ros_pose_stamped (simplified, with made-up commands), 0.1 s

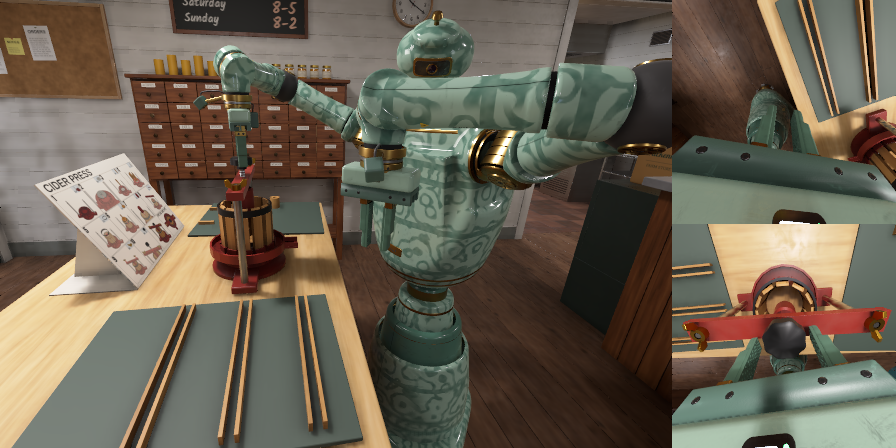R 504 -203 296, 0 0 -100, -22 -98 0, 68. L 417 242 228, 0 0 -100, 53 -85 0, 22. Base. Camera 726 628 442, -48 -80 -36, -86 51 2
right_pose: {position: {x: 0.5043, y: -0.2026, z: 0.2958}, orientation: {x: -0.994, y: 0.109, z: -0.001, w: 0.002}}
right_gripper: {position: 0.0678}
left_pose: {position: {x: 0.4166, y: 0.2419, z: 0.2276}, orientation: {x: 0.961, y: 0.275, z: 0.002, w: 0.002}}
left_gripper: {position: 0.0218}
base: {forward: 0.0000, left: 0.0000, turn_left: 0.000}

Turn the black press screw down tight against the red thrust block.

right_pose: {position: {x: 0.5049, y: -0.2025, z: 0.2953}, orientation: {x: -0.994, y: 0.109, z: -0.001, w: 0.002}}
right_gripper: {position: 0.0278}
left_pose: {position: {x: 0.4164, y: 0.2418, z: 0.2276}, orientation: {x: 0.961, y: 0.275, z: 0.002, w: 0.002}}
